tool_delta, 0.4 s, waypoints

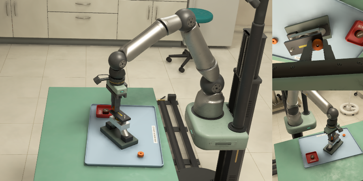R -31 964 1635, 0 100 0, -45 0 89, 25. Camera 1106, 3 47 88, 100 -6 0

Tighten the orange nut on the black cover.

R500500500500500557475
